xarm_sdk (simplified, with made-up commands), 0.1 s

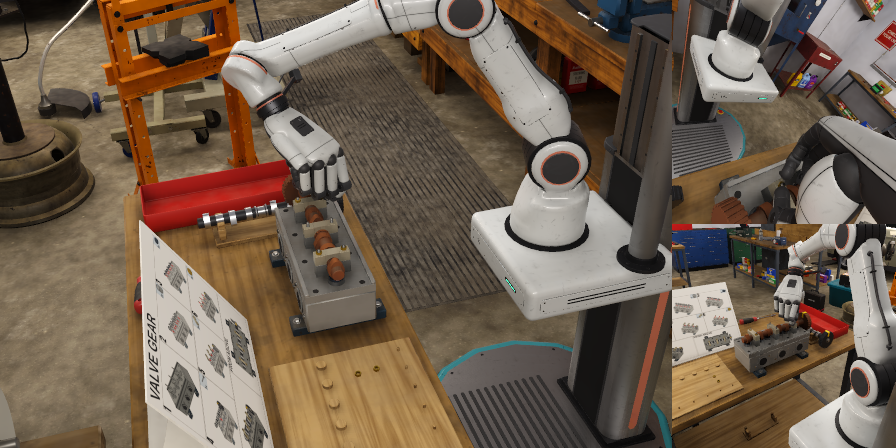R 518 -93 151, 0 0 -100, -62 79 0, 2, tips 24 49 155, 26 84 157, 9 62 105, -14 57 94, -30 55 85. Base. Camera 758 1172 958, -17 -81 -56, -97 24 -5
arm.set_servo_cartesian([517.6, -93.5, 150.8, 179.9, -0.1, -142.0])
arm.set_gripper_position(16)
arm.move_thumb(24.4, 49.0, 155.1)
arm.move_index(25.6, 83.9, 157.1)
arm.move_middle(9.0, 61.6, 105.1)
arm.move_ring(-14.3, 57.0, 93.7)
arm.move_little(-30.4, 55.3, 84.8)
base.move(0.0, 0.0, 0.0)

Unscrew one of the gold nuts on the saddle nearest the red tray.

arm.set_servo_cartesian([518.1, -93.5, 150.5, 180.3, 0.1, -141.6])
arm.set_gripper_position(14)
arm.move_index(25.5, 83.7, 157.0)
arm.move_middle(8.8, 61.9, 104.9)
arm.move_ring(-14.3, 57.5, 93.3)
arm.move_little(-30.1, 55.4, 85.0)
